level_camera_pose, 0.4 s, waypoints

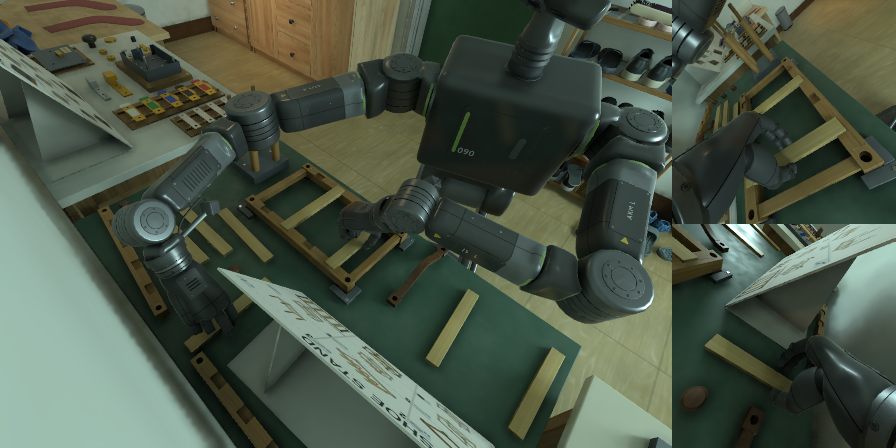R -178 609 289, 0 100 0, 75 0 -66, 35, tips 15 22 124, 24 72 125, 6 72 125, -10 40 66, -22 39 59. L 92 590 475, 2 100 1, 73 -1 -69, 26, tips 15 -26 124, 24 -66 126, 6 -67 125, -10 -43 56, -22 -42 51. Base. Camera 635, 5 75 66, 100 -7 0
R455652322500600500575500434035t500500500i500500500m500500500r500500500l500500500 L523647369502600501573499431026t500500500i500500500m500500500r500500500l500500500 B500500500

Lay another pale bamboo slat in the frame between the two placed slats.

R455655322500600500576500435024t500505500i499494500m500493500l500500498 L523647369503600500573498431035t500503500i500494500m500495500r500502506l500502505
